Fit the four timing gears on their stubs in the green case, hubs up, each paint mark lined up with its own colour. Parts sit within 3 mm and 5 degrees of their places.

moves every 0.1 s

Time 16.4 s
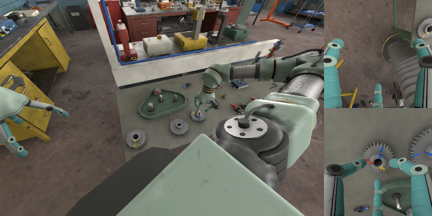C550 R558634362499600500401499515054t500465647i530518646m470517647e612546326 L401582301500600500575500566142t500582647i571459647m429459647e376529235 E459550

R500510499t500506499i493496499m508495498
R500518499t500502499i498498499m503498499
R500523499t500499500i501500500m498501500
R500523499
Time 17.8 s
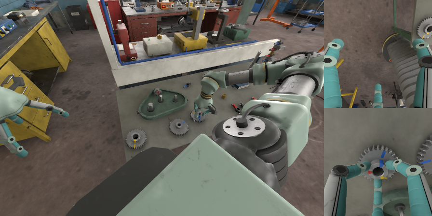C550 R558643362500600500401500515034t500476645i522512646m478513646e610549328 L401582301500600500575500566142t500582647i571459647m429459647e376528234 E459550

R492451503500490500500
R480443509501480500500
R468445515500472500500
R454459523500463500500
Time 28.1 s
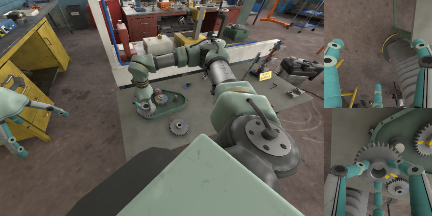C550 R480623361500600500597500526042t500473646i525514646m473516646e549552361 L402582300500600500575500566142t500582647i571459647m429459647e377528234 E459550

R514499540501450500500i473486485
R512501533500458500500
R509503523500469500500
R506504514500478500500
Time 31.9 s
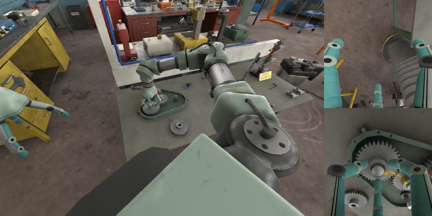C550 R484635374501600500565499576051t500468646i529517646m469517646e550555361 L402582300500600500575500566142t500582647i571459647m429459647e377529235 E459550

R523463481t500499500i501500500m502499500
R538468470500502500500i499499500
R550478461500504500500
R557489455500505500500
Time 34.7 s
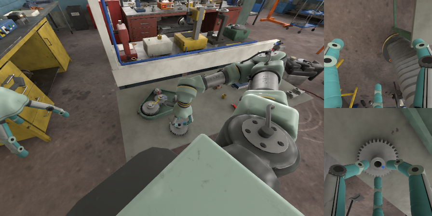C550 R526637342500600500577500564040t500471646i524514645m476513645e593556344 L401582301500600500575500566142t500582647i571459647m429459647e376529235 E459550

R500523498
R499520499t500503500i498499501m502499501
R499512499t500510500i492495500m504498500
Rt500505500i495497500m505497500
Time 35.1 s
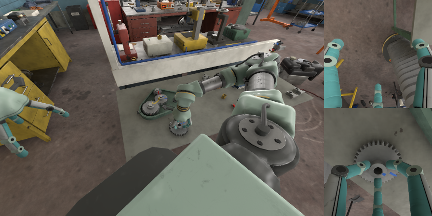C550 R526644342500600500577500564036t500475647i522513647m476513647e591558346 L401582301500600500575500566142t500582647i571459647m429459647e376529235 E459550

Rt500505500i495497500m505498500
Rt500499500i500500499m505498500
Rt500506498i493496497m506497497
Rt500515494i482489491m517490491
Rt500518492i478487489m520488489
hold
R501496499
R501493499500501500500
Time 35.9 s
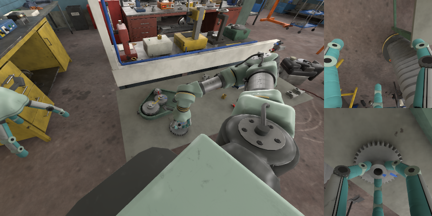C550 R526644342500600500577500564031t500477646i520512646m480512646e591558346 L401582301500600500575500566142t500582647i571459647m429459647e377529235 E459550

R501489499500504500500
R500484499500508500500t500519491i477487486m522487487
R499477499500515500500t500521490i474485484m525486485
R498472499501521500500t500523488i472483482m527484483
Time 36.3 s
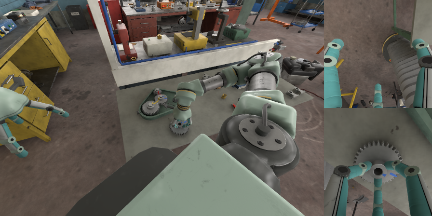C550 R527641342500600500583500556030t500477646i520512646m480512646e592557344 L401582300500600500575500566142t500582647i571459647m429459647e376529234 E459550

R498464500501530500500
R499462503501537500500t500522489
R499462509500545500500i473484483m526485484
R500466513500551500500e503491499
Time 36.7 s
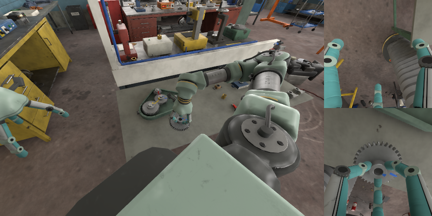C550 R526631344500600500598500518030t500477646i520512646m480512646e594555343 L401582300500600500575500566142t500582647i571459647m429459647e376529234 E459550

R500470519500556500500e500492500
R499474523500559500500e498493501
R499479527500561500500e497495502
R499484529500561500500
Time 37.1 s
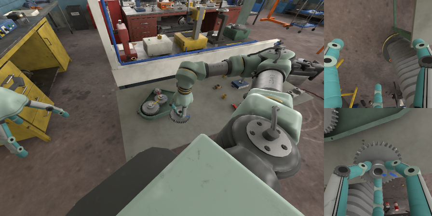C550 R526624351500600500590500456030t500477646i520512646m480512646e595553343 L401582300500600500575500566142t500582647i571459647m429459647e376529234 E459550

R499488531500561500500
R499491532501561500500
R499493532501561500500
R499495532501561500500
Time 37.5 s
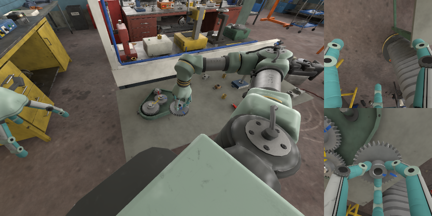C550 R526623362500600500543500410030t500477646i520512646m480512646e594553344 L401582300500600500575500566142t500582647i571459647m429459647e376529234 E459550

R499495532500561500500
R499495532500561500500t500521489i474484483m525485484
R498494532500561500500
R499494532501561499500e486499510
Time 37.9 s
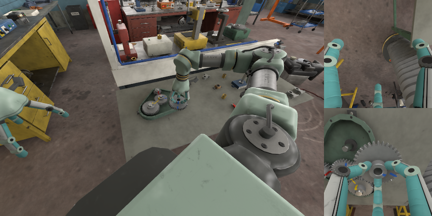C550 R526623372500600499478499402030t500477646i520512646m480511646e591553345 L401582300500600500575500566142t500582647i571459647m429459647e376529234 E459550

R499494532501561499500e485498510
R499495532501561500500
R499495532501559500500t500522489i474483482m526485483
R499496531501557500500
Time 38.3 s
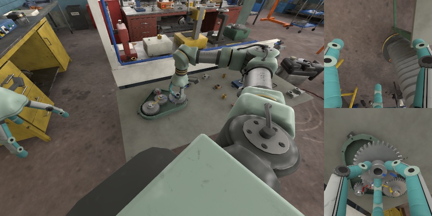C550 R525623383500600500423500436030t500477646i520512646m480512646e587553348 L401582300500600500575500566142t500582647i571459647m429459647e376529234 E459550

R499497528500552500500
R499499525500546500500
R499501520500538500500
R500502515501530500500
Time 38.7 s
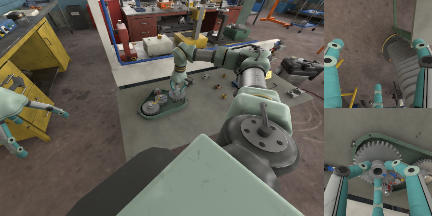C550 R525625391500600499402500480030t500477646i520511646m480512646e583555350 L401582300500600500575500566142t500582647i571459647m429459647e376529234 E459550

R500502509501522500500
R500501505501515500500
hold
hold
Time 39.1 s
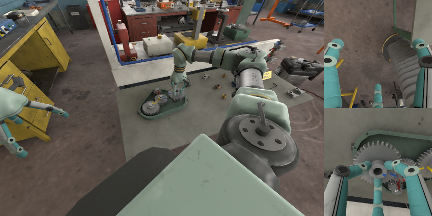C550 R525627393500600500400500497030t500477646i520511646m480512646e581556351 L401582300500600500575500566142t500582647i571459647m429459647e376529234 E459550

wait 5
R500494497
hold
hold
hold
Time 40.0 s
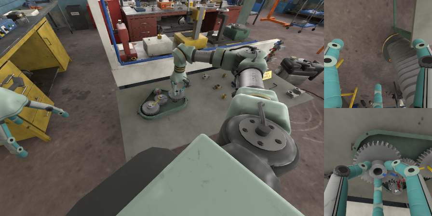C550 R525627393500600500400500497030t500477646i520511646m480512646e581556351 L401582300500600500575500566142t500582647i571459647m429459647e376529234 E459550

R499496498
R498498498
R498503498
R499507498
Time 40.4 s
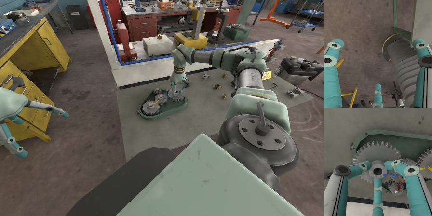C550 R525628393500600500400500497030t500477646i520511646m480512646e581557351 L401582300500600500575500566142t500582647i571459647m429459647e376529234 E459550

R499512498
R500514498
R500516497
R500515498
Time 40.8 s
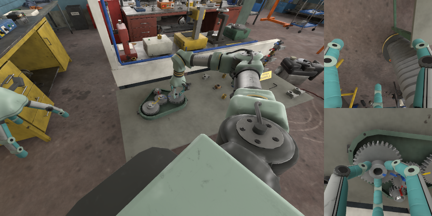C550 R525634393500600500400500497030t500477646i520511646m480512646e580559351 L401582300500600500575500566142t500582647i571459647m429459647e376529234 E459550

R500513498
R500509498
R500504498
hold
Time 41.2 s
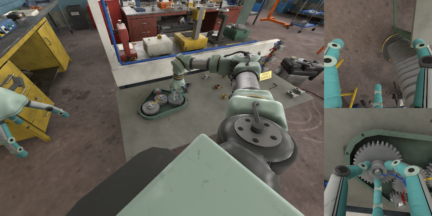C550 R525638394500600500400500497030t500477646i520511646m480511646e579561352 L401582300500600500575500566142t500582647i571459647m429459647e376529234 E459550

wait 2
Ri473483482m526484483
hold
R500499497t500512495i485491493m514491493
R500497498t500501500i499500500m501500500
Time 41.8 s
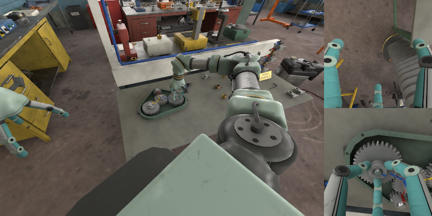C550 R525639394500600500400500497031t500476646i520511646m479511646e579561352 L401582300500600500575500566142t500582647i571459647m429459647e376529234 E459550

R500495498t500499500i501501500m499501500
R500494498t500498500i502501500m498501500
R500491498t500497499i503501499m498502499
R500484498t500493500i506504500m495504500
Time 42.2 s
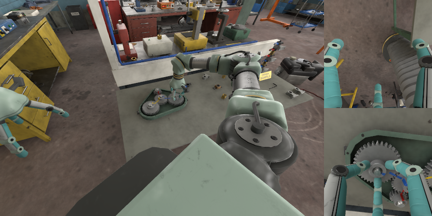C550 R525637394500600500400500497038t500473646i523513646m476514646e580560352 L401582300500600500575500566142t500582647i571459647m429459647e376529234 E459550

R501472499i506504500m495503500
R501458499t500496500e503482500
R505445499m498501500
R510437498
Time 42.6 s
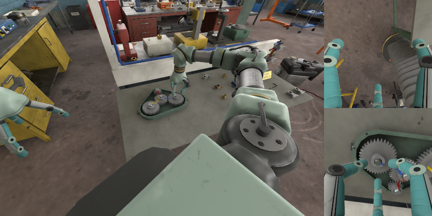C550 R526625394500600500400500497049t500467646i528516646m472516647e581556351 L401582300500600500575500566142t500582647i571459647m429459647e376529234 E459550

R519436497
R527441496
R532452496
R530466496
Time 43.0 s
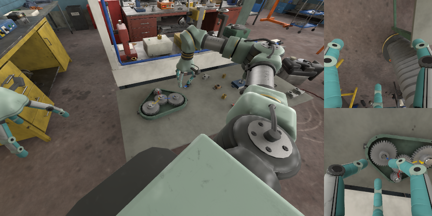C550 R534607393500600500400500497049t500467646i528516646m471516647e587550348 L401582300500600500575500566142t500582647i571459647m429459647e376529235 E459550

R523480497
R513490498
hold
hold
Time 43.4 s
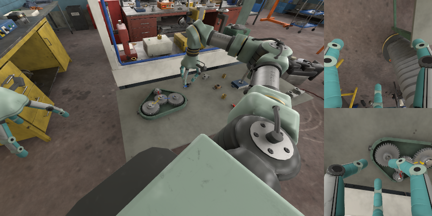C550 R538604393500600500400500497049t500467646i528516646m471516647e591549346 L401582301500600500575500566142t500582647i571459647m429459647e376529235 E459550

hold
hold
hold
hold
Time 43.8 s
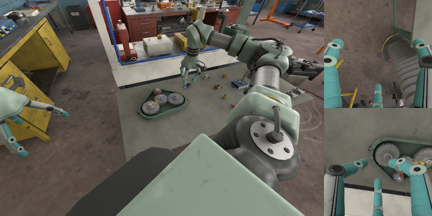C550 R538604393500600500400500497049t500467646i528516646m471516647e591549346 L401582300500600500575500566142t500582647i571459647m429459647e376529235 E459550

hold
hold
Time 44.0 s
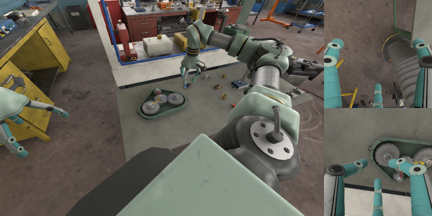C550 R538604393500600500400500497049t500467646i528516646m471516647e591549346 L401582300500600500575500566142t500582647i571459647m429459647e376529235 E459550

hold
hold
hold
hold
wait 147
done
